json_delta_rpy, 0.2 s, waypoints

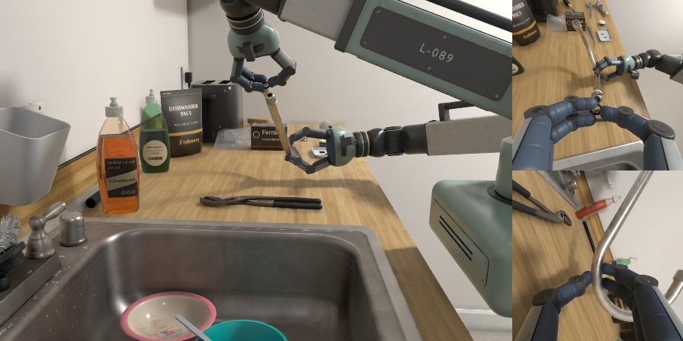R 476 524 989, -17 98 -9, 29 13 95, 9, tips 0 -14 144, 12 12 146, -12 12 146. L 317 570 1150, 63 -20 -75, -20 -98 9, 4, tips 0 12 129, 12 -9 130, -12 -9 131. Camera -615 523 1227, 97 7 -25, 7 -100 1

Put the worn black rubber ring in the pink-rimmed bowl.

{"right": {"position": {"x": 0.0, "y": -0.1, "z": 0.3}, "rotation": {"roll": 0.1, "pitch": 0.0, "yaw": 0.0}, "grip": 0.00, "thumb": {"thumb_x": 0.0, "thumb_y": 29.1, "thumb_z": -16.2}, "index": {"index_x": 0.0, "index_y": -28.9, "index_z": -16.1}, "middle": {"middle_x": 0.0, "middle_y": -25.9, "middle_z": -14.0}}, "left": {"position": {"x": -0.1, "y": -0.7, "z": 0.7}, "grip": 0.00, "thumb": {"thumb_x": 0.0, "thumb_y": -1.2, "thumb_z": -0.8}, "index": {"index_x": 0.0, "index_y": 2.0, "index_z": -1.0}, "middle": {"middle_x": 0.0, "middle_y": 2.1, "middle_z": -0.9}}}
